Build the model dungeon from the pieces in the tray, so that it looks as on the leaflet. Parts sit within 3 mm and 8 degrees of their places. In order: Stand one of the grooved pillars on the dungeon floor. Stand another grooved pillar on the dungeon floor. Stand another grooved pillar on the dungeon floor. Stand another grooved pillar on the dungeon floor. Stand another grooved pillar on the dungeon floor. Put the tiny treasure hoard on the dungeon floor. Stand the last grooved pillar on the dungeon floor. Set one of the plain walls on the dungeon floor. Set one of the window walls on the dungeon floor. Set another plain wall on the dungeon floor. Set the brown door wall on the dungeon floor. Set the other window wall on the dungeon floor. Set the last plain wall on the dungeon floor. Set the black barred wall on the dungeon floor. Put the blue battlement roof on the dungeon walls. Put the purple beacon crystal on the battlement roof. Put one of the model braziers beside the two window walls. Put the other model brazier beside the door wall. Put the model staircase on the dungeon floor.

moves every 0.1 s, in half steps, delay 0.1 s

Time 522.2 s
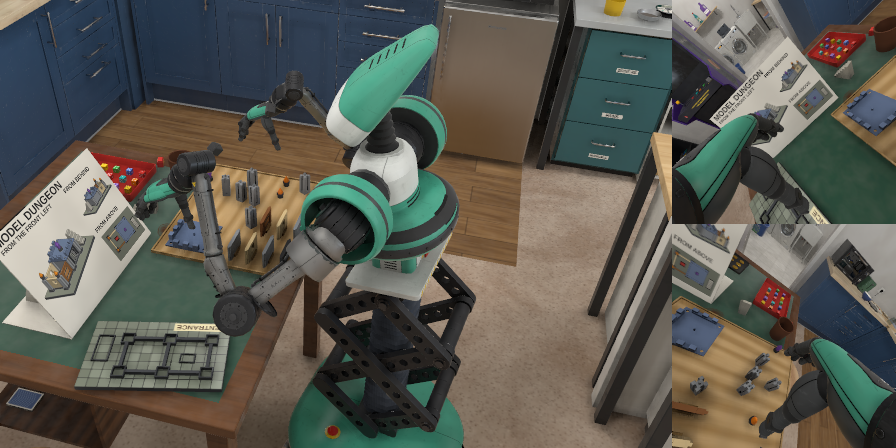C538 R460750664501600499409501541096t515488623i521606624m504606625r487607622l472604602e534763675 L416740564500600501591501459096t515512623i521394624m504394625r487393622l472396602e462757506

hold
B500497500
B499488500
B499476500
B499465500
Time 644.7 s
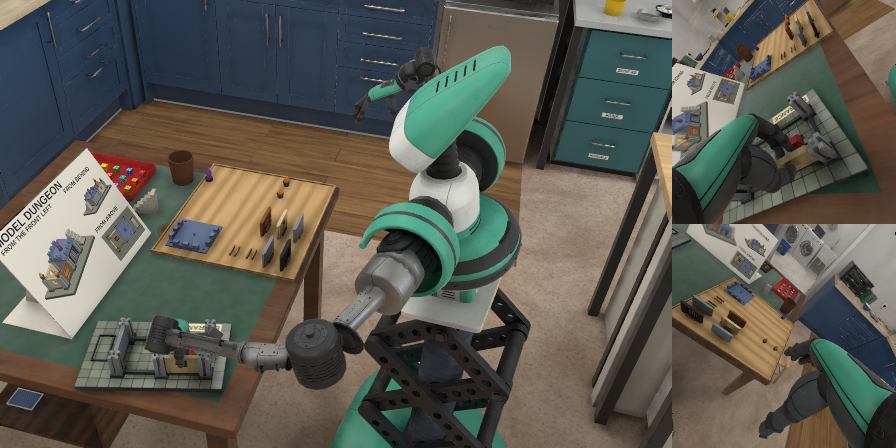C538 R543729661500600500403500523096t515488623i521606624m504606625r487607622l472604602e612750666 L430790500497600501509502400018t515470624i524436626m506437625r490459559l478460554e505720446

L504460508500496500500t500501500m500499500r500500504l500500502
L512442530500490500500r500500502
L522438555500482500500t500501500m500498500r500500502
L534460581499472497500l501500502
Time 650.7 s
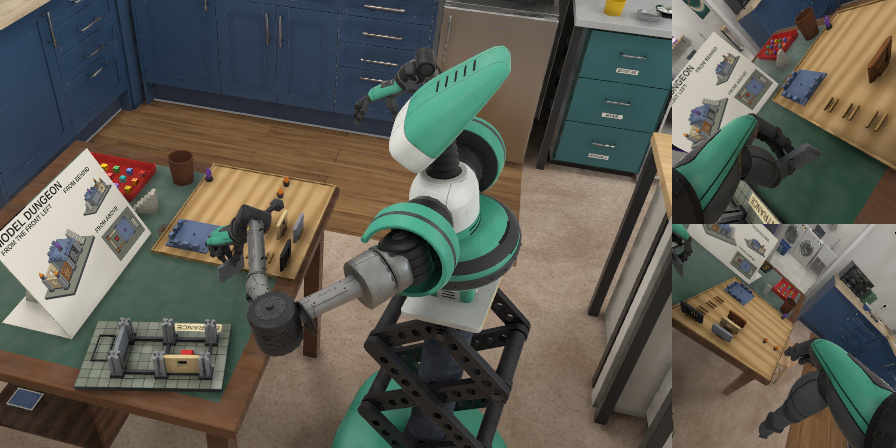C538 R543729661500600500403500523096t515488623i521606624m504606625r487607622l472604602e612750666 L448778568500600500576500435005t515463624i525444625m506443625r490457556l478458551e486728468

L442478408501534498500
L442476408500534500500
L443478406500534500500
L442478408500536500500
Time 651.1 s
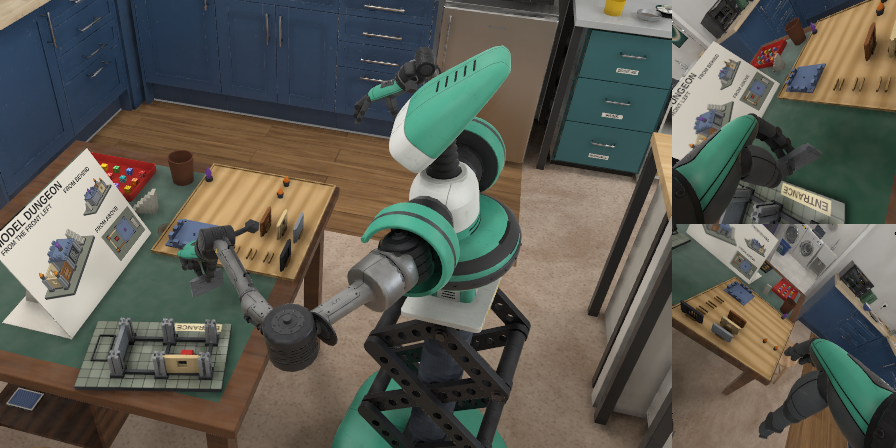C538 R543729661500600500403500523096t515488623i521606624m504606625r487607622l472604602e612750666 L436773549500600500559500419005t515463624i525444625m506443625r490457556l478458551e494723456

L442478408500536500500
L444478409500534500500
L444478409500534500500e490494509
L442478408500534500500e479494522
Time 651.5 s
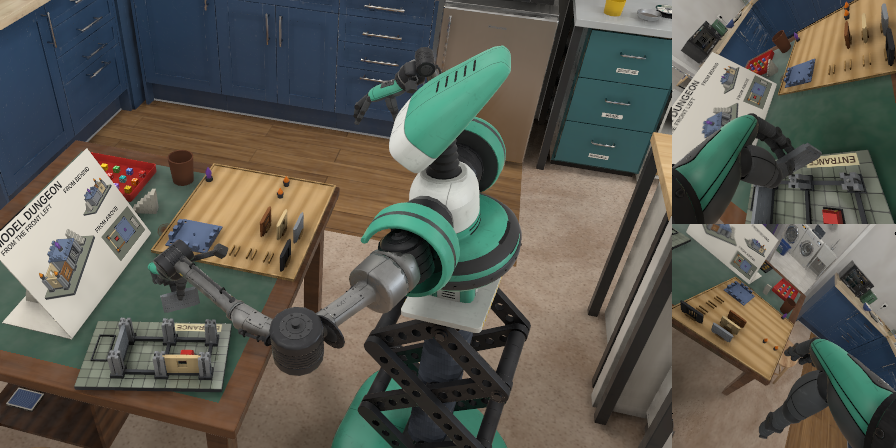C538 R543729661500600500403500523096t515488623i521606624m504606625r487607622l472604602e612750666 L423769529500600500537500407005t515463624i525444625m506443625r490457556l478458551e496721454

L442478410500534500500
L443482411500534500500
L449502419500532500500
L459524433498526499500
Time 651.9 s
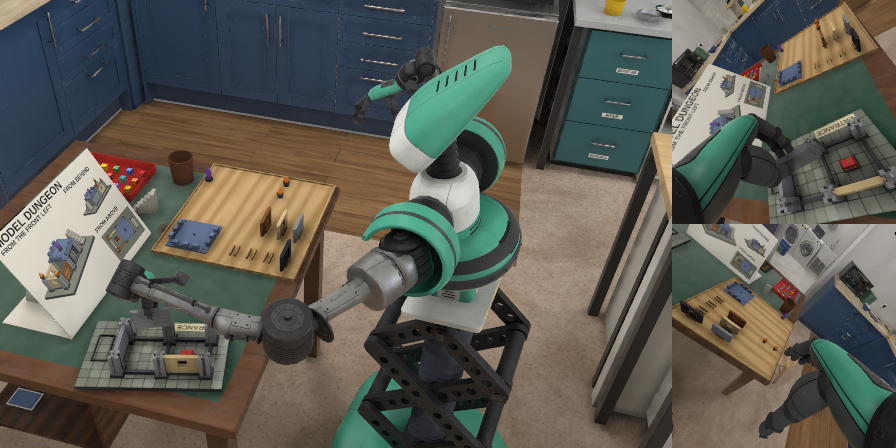C538 R543729661500600500403500523096t515488623i521606624m504606625r487607622l472604602e612750665 L411765509500600501514501401005t515463624i525444625m506443625r490457556l478458551e490721460

L474538461497516501500
L489538483
L498526495
hold
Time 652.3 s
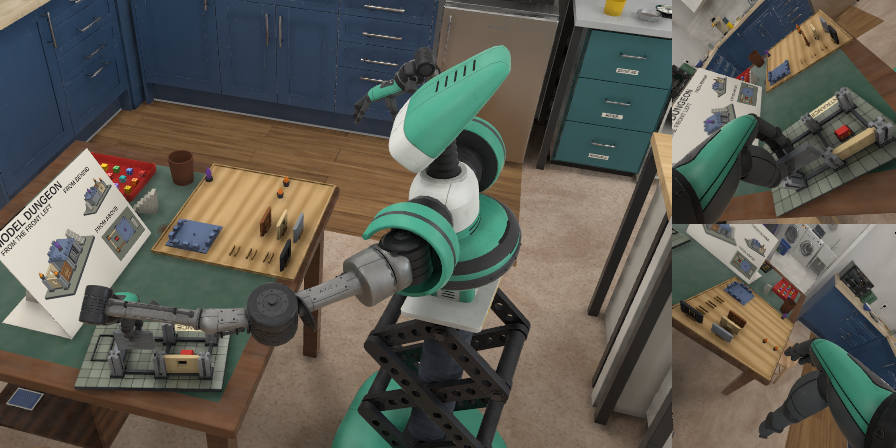C538 R543729661500600500403500523096t515488623i521606624m504606625r487607622l472604602e612750665 L405771500500600501501501400005t515463624i525444625m506443625r490457556l478458551e484722470

hold
hold
L500506500499498502500
L498512499500498504500
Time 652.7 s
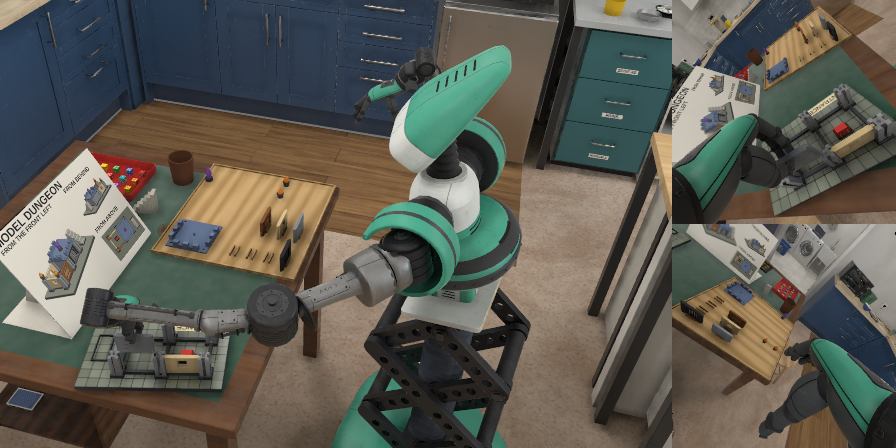C538 R543729661500600500403500523096t515488623i521606624m504606625r487607622l472604602e613750665 L405772500500600500501500400005t515463624i525444625m506443625r490457556l478458551e484723470

L498514499502498505500
L499514502503498503500
L500514500
L500512500
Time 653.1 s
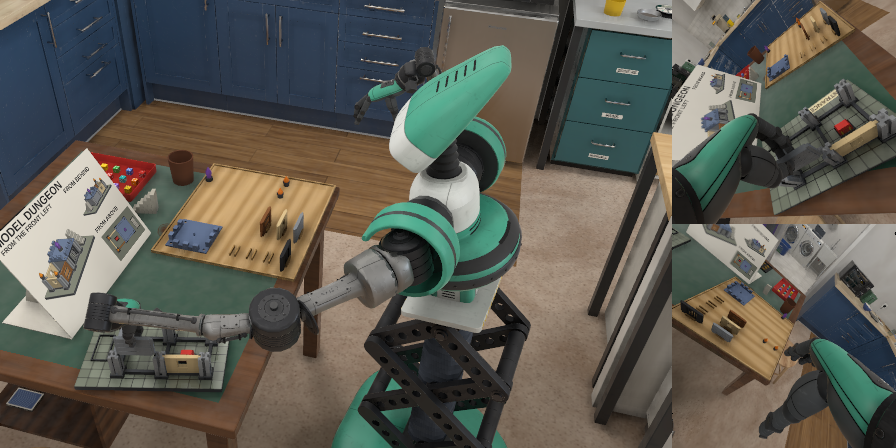C538 R543729661500600500403500523096t515488623i521606624m504606625r487607622l472604602e613750665 L405775500497600501503501400005t515463624i525444625m506443625r490457556l478458551e485724469

L500510500
L500510500
hold
L502502501
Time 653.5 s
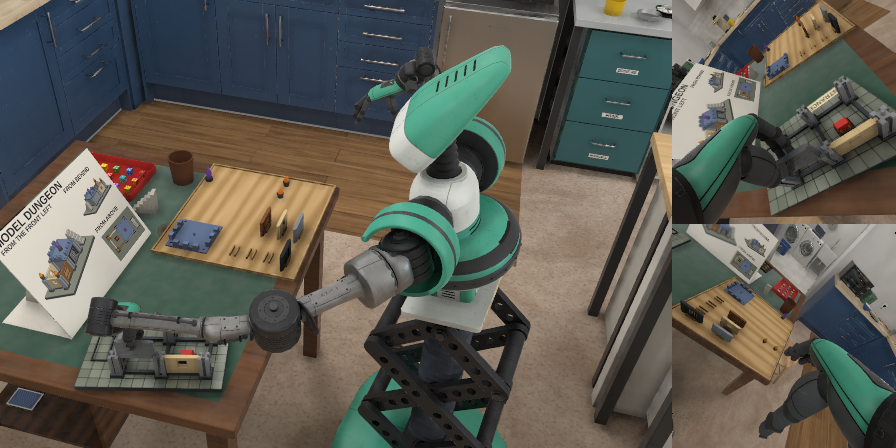C538 R543729661500600500403500523096t515488623i521606624m504606625r487607622l472604602e613750665 L404778500497600501503501400005t515463624i525444625m506443625r490457556l478458551e485725469

hold
hold
L500512500
L500526500
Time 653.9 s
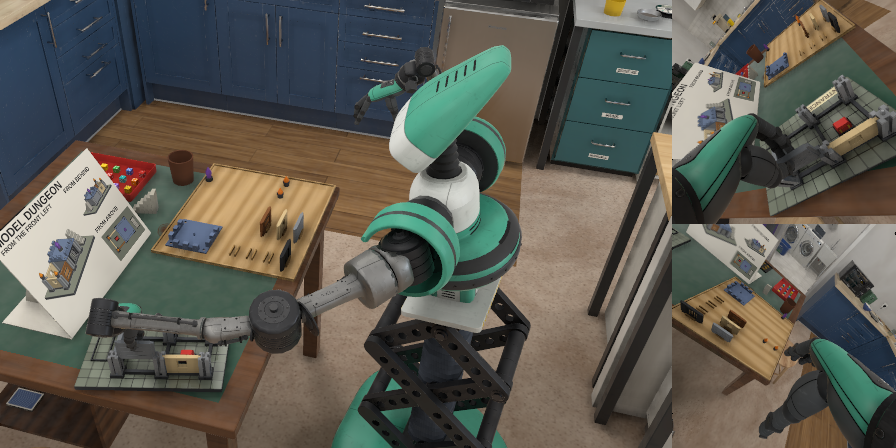C538 R543729661500600500403500523096t515488623i521606624m504606625r487607622l472604602e613750665 L405778500497600501503501400005t515463624i525444625m506443625r490457556l478458551e485725469

L500536500
L500536500
L498530499
L501524498
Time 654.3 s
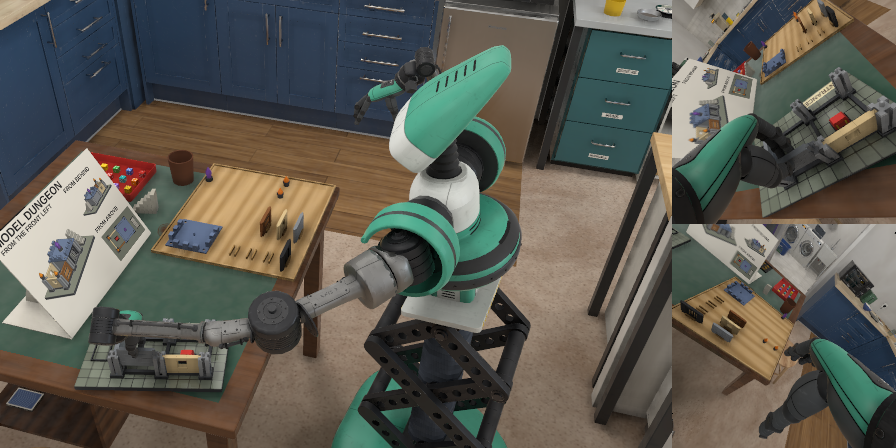C538 R543729661500600500403500523096t515488623i521606624m504606625r487607622l472604602e613750665 L405785500497600501503502400005t515463624i525444625m506443625r490457556l478458551e485728470

L500520500
L500514500t502489497i498507498m500507497
L500506500t501496499i499502499m500502499
Lt500501500i500499500m500499500
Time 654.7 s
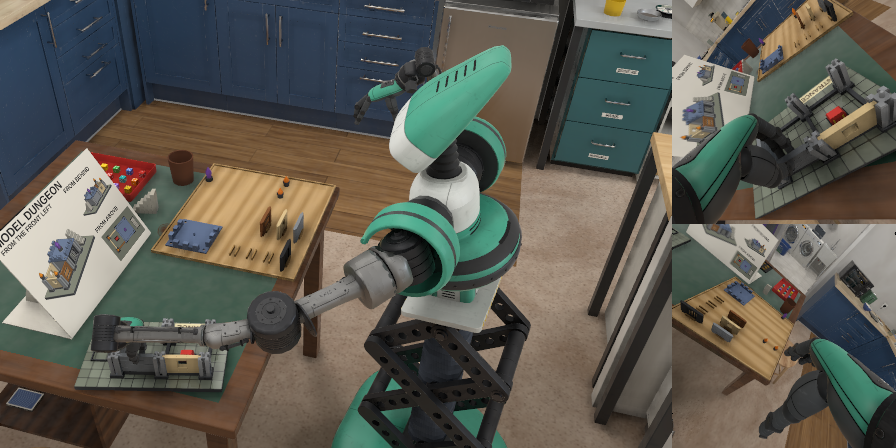C538 R543729661500600500403500523096t515488623i521606624m504606625r487607622l472604602e613750665 L404789500497600501503502400005t515463624i524444625m506443625r490457556l478458551e485729472

Li500498500m500498500
Lt500501500i500498500m500498500
Lt500502500i500498500m500498500
Lt500505500i500495500m500496500r500501501l500501501
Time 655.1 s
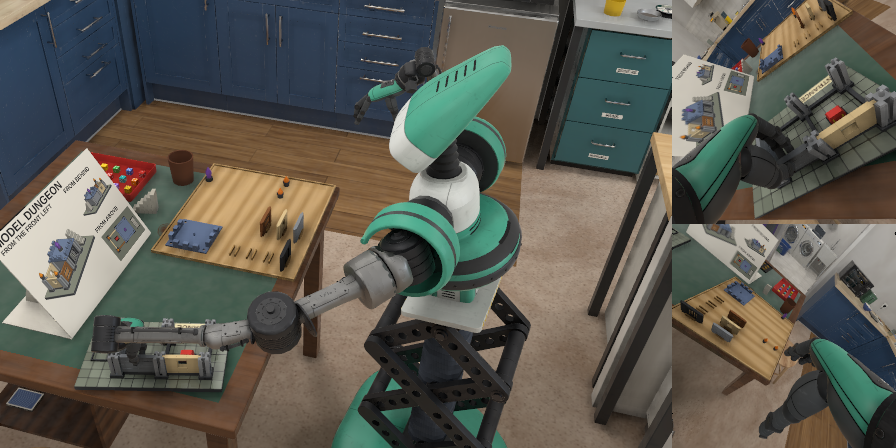C538 R543729661500600500403500523096t515488623i521606624m504606625r487607622l472604602e613750665 L404790500497600501503501400010t515465624i524441626m507441625r490457556l478458551e485730472

Lt500504500r500501502
Lr500502506l501502505
Lt500501500r500501504l501501504
L500496500m500499501r500502504l501501506
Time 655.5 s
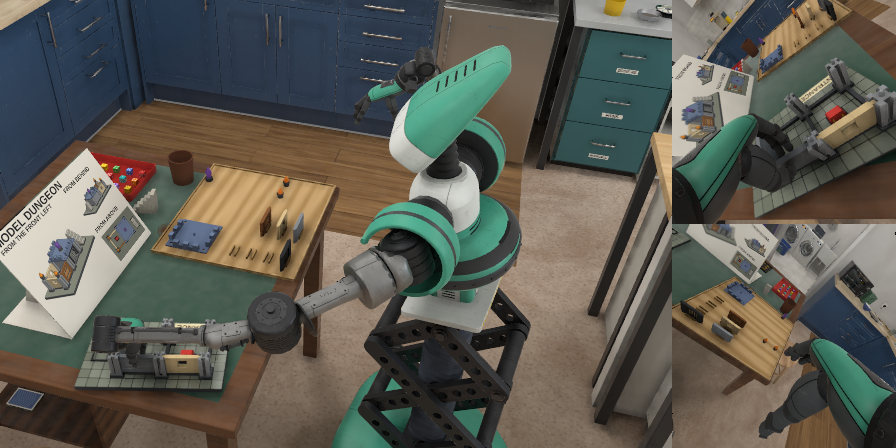C538 R543729661500600500403500523096t515488623i521606624m504606625r487607622l472604602e613750665 L404790500497600501503501400018t515469624i524437626m507437625r490459560l478460554e485730472

L501482503r500502503
L504462506500498500500r500501503l500501504e506480477
L513444524500492500500i499500500l500500502
L522438544500486500500t500501500i499499500m500499500r500500502
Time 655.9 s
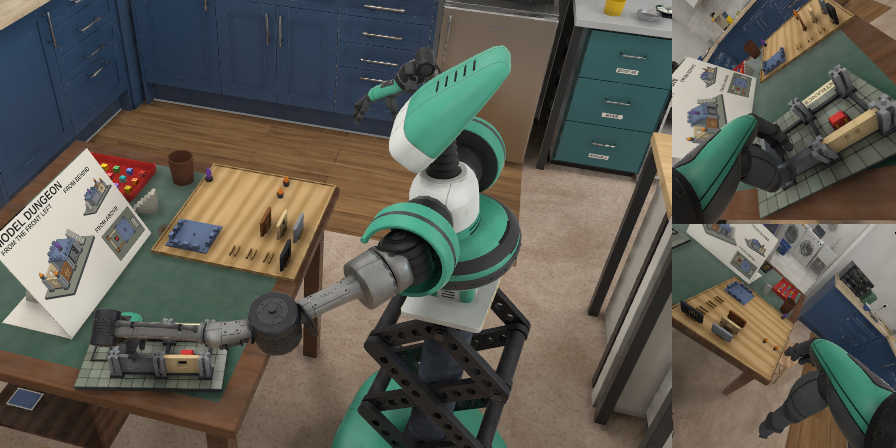C538 R543729661500600500403500523096t515488623i521606624m504606625r487607622l472604602e612750666 L405784501497600501504501400019t515470624i524437626m507436626r490461564l478461559e485728470

L534456570500480500500r500500502
L541482590501476498500t500501500i500499500r500499501l501500500
L545500598501474498500r500499501
L544506600501472498500
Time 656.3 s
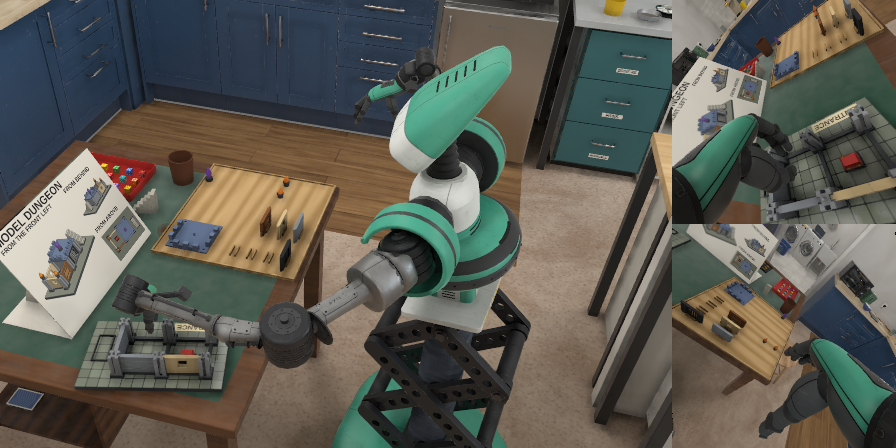C538 R543729661500600500403500523096t515488623i521606624m504606625r487607622l472604602e612750666 L412777517497600500519501402021t515471624i523436626m507435626r490460565l479460559e491725460

L544508600501472498500
L547508598503472499500e501494498
L547506598502472501500
L545506598500472500500
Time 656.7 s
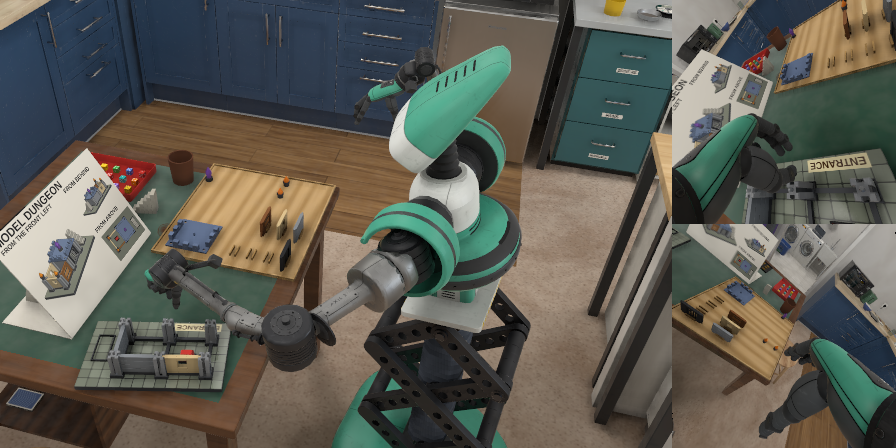C538 R543729661500600500403500523096t515488623i521606624m504606625r487607622l472604602e612750666 L422779537498600500539501408021t515471624i524435626m507435626r490460566l479461559e492724458

L546508600501472498500
L544508600503472499500
L544508600500472500500
L545506598500472500500
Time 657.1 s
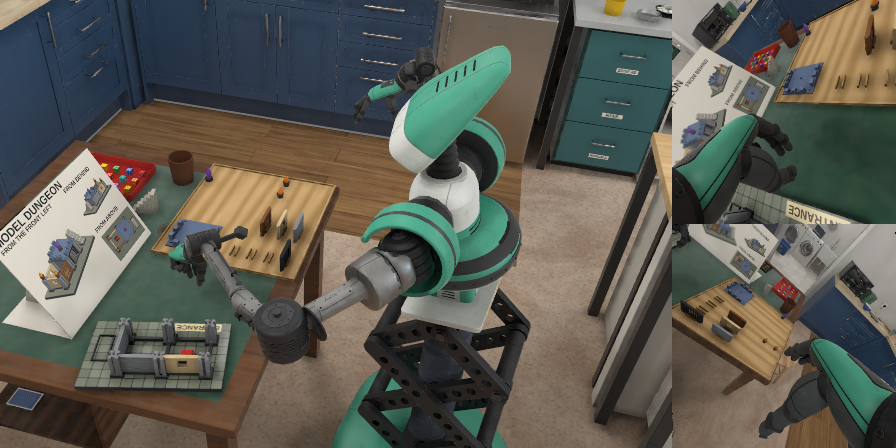C538 R543729661500600500403500523096t515488623i521606624m504606625r487607622l472604602e612750666 L431780559498600501556501417021t515471624i524435626m507435626r490460566l479461559e489726464

L545506598500472500500e469514565
L545508598500472500500e470516574
L544506600500472500500e471516583
L546506600500472500500
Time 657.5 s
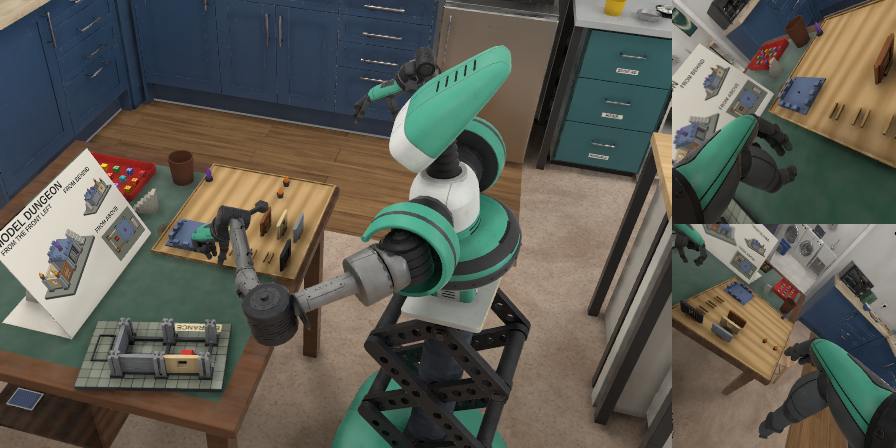C538 R543729661500600500403500523096t515488623i521606624m504606625r487607622l472604602e612750666 L441782579499600500571501430021t515471624i524435626m507435626r490460566l479461559e482729477

L546506600500472500500
L547508598500472500500
L547508598500472500500
L547506598500472500500
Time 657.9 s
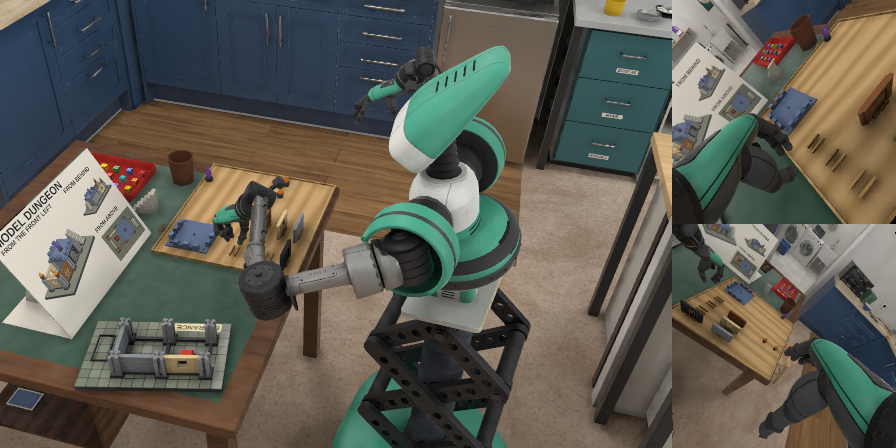C538 R543729661500600500403500523096t515488623i521606624m504606625r487607622l472604602e612750666 L451783600500600500584500446021t515471624i524435626m507435626r490460566l479461559e478734498

L547506598500472500500e515506616
L545506598500472500500e525500618
L542506593501474503500e535500613
L540506583501478503500e541500603
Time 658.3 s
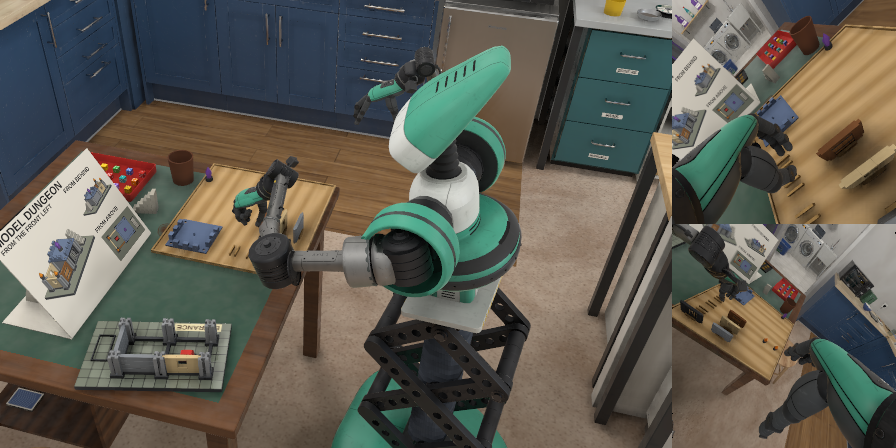C538 R543729661500600500403500523096t515488623i521606624m504606625r487607622l472604602e612750666 L460785621500600500593499464021t515471624i524435626m507435626r490460566l479461559e481736523

L531510561500484500500e536500575
L518512539500490500500
L506508517
hold
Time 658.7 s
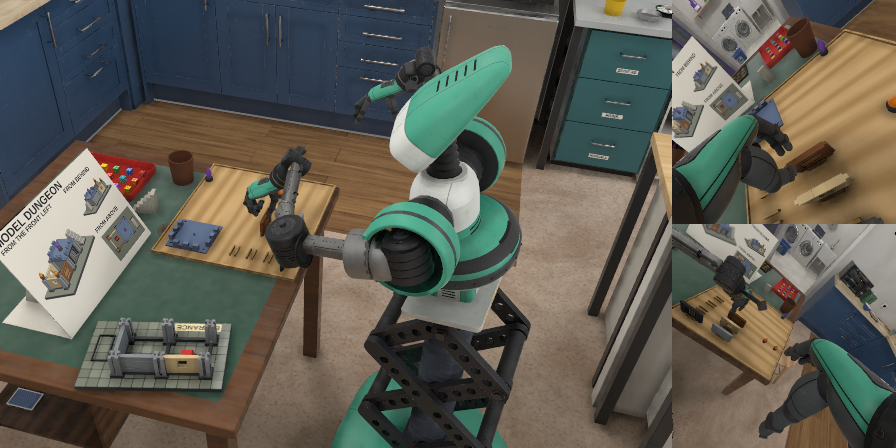C538 R543729661500600500403500523096t515488623i521606624m504606625r487607622l472604602e613750665 L466787633500600499597500474021t515471624i524435626m507435626r490460566l479461559e488736540

L501500498
hold
hold
hold
L503508514500498500500e505492515
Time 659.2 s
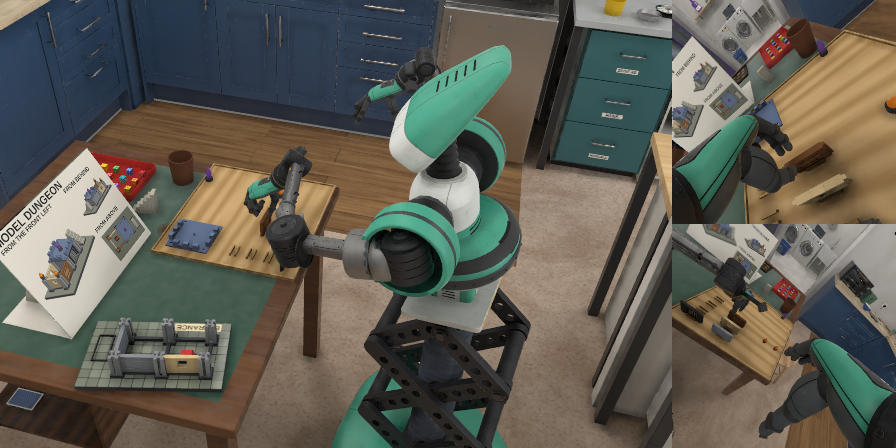C538 R543729661500600500403500523096t515488623i521606624m504606625r487607622l472604602e613750665 L466787633500600500597500474021t515471624i524435626m507435626r490460566l479461559e489736540

L505518525t500497500i500504500m500504500e513486528
L504526523t500497499i500502499m500502499e514494525
L502528511502500501500t501491498i500505499m499505498r500500498l500500499
L503522503t500499500i500501500m500501500r500500501l500501500
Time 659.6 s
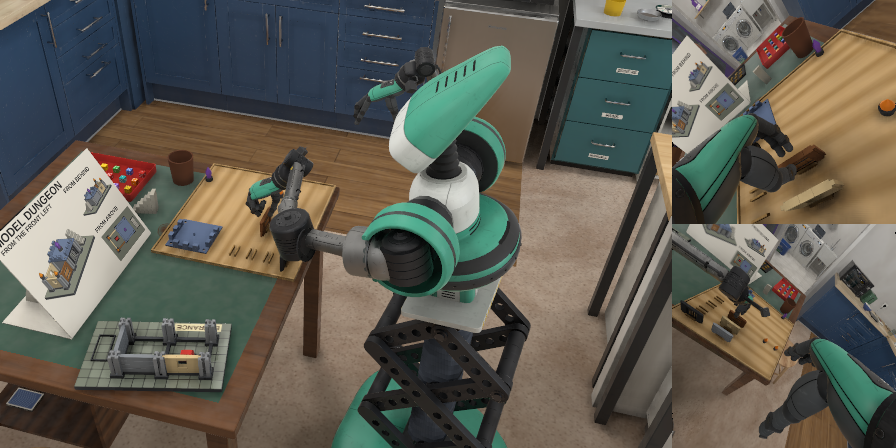C538 R543729661500600500403500523096t515488623i521606624m504606625r487607622l472604602e612750666 L466791637500600499597500475016t515469624i524438625m507438626r490460566l479461559e491734544

Lt500495499i500503499m500503499r500500499l500500499
Lt501491497i499505498m500505498r500500497l500500497
Lt500499501i500502501m500503501r500500501l500500501
Lt500503501i500498501m500499501r500500502
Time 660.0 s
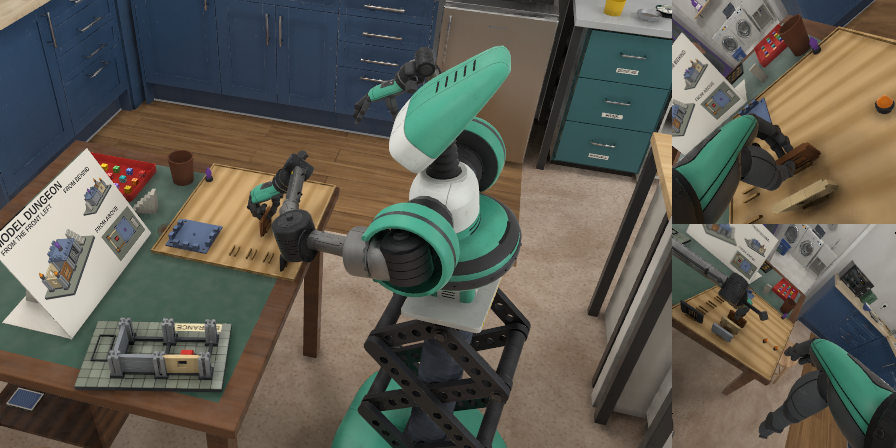C538 R543729661500600500403500523096t515488623i521606624m504606625r487607622l472604602e612750666 L467793637500600500597500475008t516463623i523441624m506441624r490460564l479461558e492736545

Lt500497499i500501499m500501499r500499501l500500501
Lt501489496i499504498m500504497r500500497l501500497
Lt501484495i499508498m499508497r500500497l501500497
Li499508498r500500497l501499497
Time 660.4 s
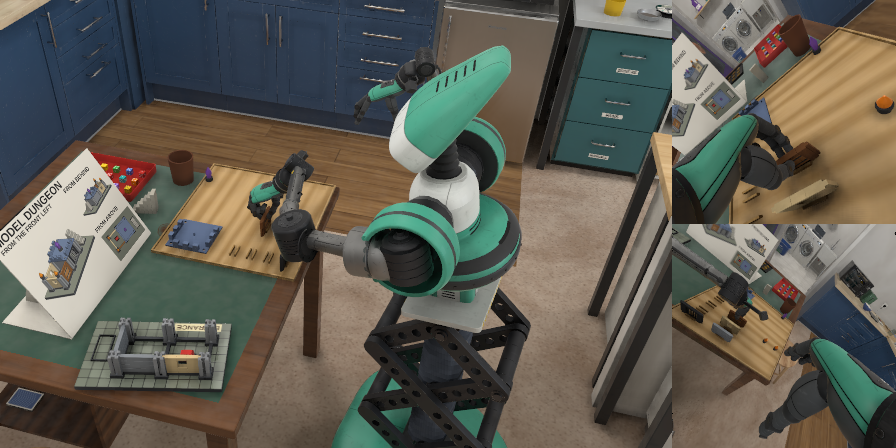C538 R543729661500600500403500523096t515488623i521606624m504606625r487607622l472604602e612750666 L467793637500600500597500475007t516463623i523441624m506441624r490460565l479461558e491736545

Lt501487496r500500497l501499497
Lm500508497
Lm500507497r500500497l500500498
L500496500r500499497l500500498
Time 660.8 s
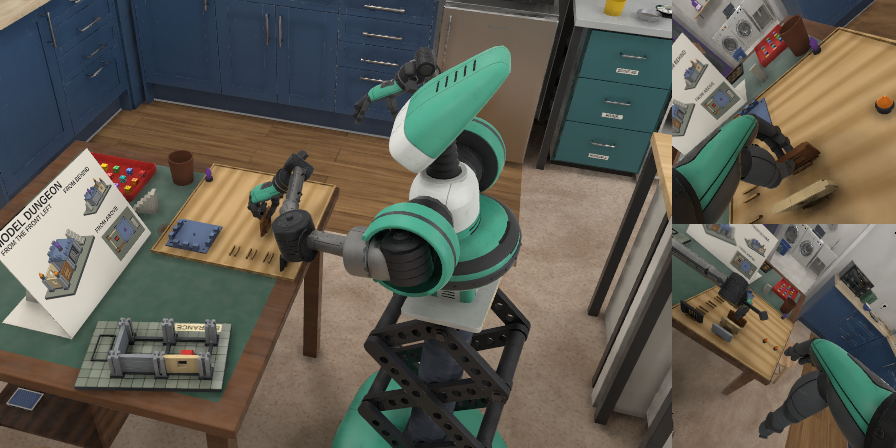C538 R543729661500600500403500523096t515488623i521606624m504606625r487607622l472604602e612750666 L467793637500600500597500475005t515462623i524442625m506442625r490460561l479460555e491736545

L498480495
L497462486500504500500r500499498l500499498
L487456459500514500500
L477460430500524500500e446484410
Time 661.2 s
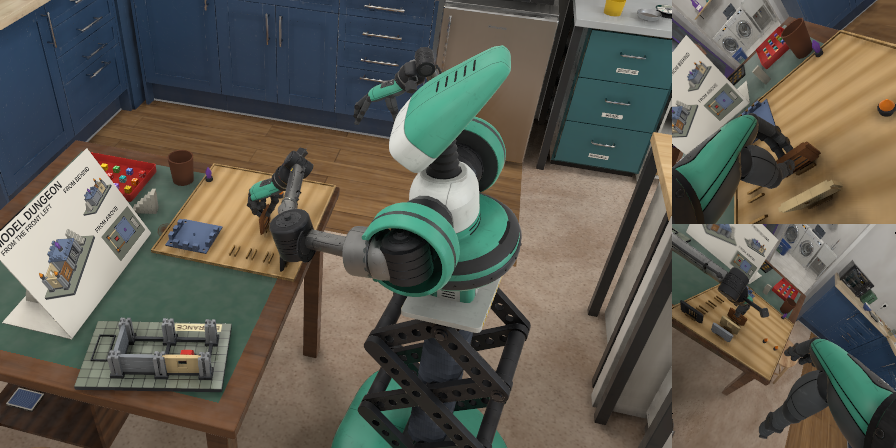C538 R543729661500600500403500523096t515488623i521606624m504606625r487607622l472604602e612750666 L466790636500600500597500474005t515462623i524442625m506442625r490459558l479460552e490734543

L466468406500532500500r499499499l500499499e443484383
L464476395498536499500e454488370
L464482391499536497500e468490367
L466482391499536497500r500499499e481486367
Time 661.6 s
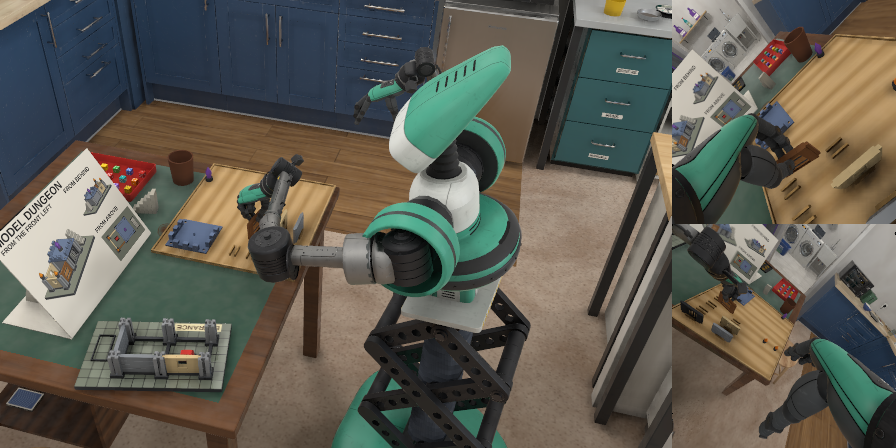C538 R543729661500600500403500523096t515488623i521606624m504606625r487607622l472604602e612750665 L460783618499600500589501454005t515462623i524442625m506442625r490458557l478458551e479732520

L466484391498536499500e492484371
L465484393498536499500e503482375
L463482392499536497500e515480380
L463480392501538498500e524478389
